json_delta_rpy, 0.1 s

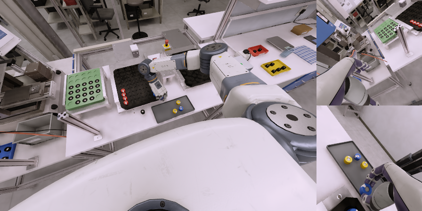R 461 -196 937, 0 0 -100, -94 -35 0, 22, tips 16 28 124, 24 66 125, 6 65 125, -10 42 56, -22 42 51. L 163 496 1257, 0 0 -100, -100 0 0, 96, tips 15 12 123, 21 -106 124, 4 -106 125, -13 -107 122, -28 -104 102. Base. Head -23 62. Camera 110 -25 1537, 43 -19 -88, -39 -92 0

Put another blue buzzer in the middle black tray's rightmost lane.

{"right": {"position": {"x": 11.8, "y": 1.4, "z": 0.9}, "rotation": {"roll": -0.1, "pitch": 0.1, "yaw": -9.3}, "grip": 0.08}}
